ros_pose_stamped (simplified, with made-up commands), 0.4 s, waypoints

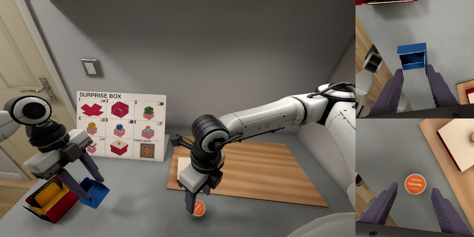R 318 -213 100, 0 0 -100, 26 -97 0, 66. L 487 55 142, -19 -17 -97, 67 -74 0, 46. Base. Camera 147 -44 551, 72 -41 -56, -50 -87 0
right_pose: {position: {x: 0.3180, y: -0.2133, z: 0.1000}, orientation: {x: -0.991, y: -0.131, z: -0.003, w: 0.002}}
right_gripper: {position: 0.0662}
left_pose: {position: {x: 0.4866, y: 0.0545, z: 0.1417}, orientation: {x: 0.925, y: 0.359, z: -0.119, w: 0.045}}
left_gripper: {position: 0.0456}
base: {forward: 0.0000, left: 0.0000, turn_left: 0.000}

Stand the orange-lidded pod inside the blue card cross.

right_pose: {position: {x: 0.3178, y: -0.2136, z: 0.0994}, orientation: {x: -0.991, y: -0.131, z: -0.002, w: -0.001}}
left_pose: {position: {x: 0.5445, y: 0.1318, z: 0.1415}, orientation: {x: 0.934, y: 0.336, z: -0.116, w: 0.043}}
left_gripper: {position: 0.0446}
base: {forward: 0.0000, left: 0.0000, turn_left: 0.001}
